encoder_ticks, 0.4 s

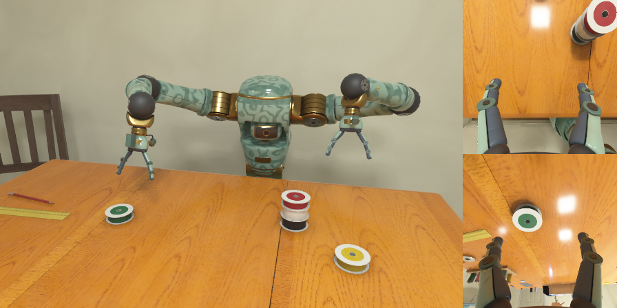R joints 131 51 -118 85 97 -74 -50, 527 -267 868, 30 -5 -95, 14 99 0, 83, tips 0 -50 96, 0 49 97. L joints 145 76 -110 126 97 -89 136, 379 253 909, 35 -1 -94, -5 -100 -1, 83, tips 0 50 96, 0 -50 97. Torso joints 189. Camera 1208 133 1197, -92 -21 -34, -22 98 0
3539,2624,710,3019,3152,1209,1479,83,0,-50,96,0,49,97,3703,2912,797,3477,3149,1039,3591,83,0,50,96,0,-50,97,189

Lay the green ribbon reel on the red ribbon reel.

3445,2602,715,2889,3134,1291,1398,83,0,-49,96,0,49,97,3703,2911,797,3477,3149,1039,3592,83,0,50,96,0,-49,97,189
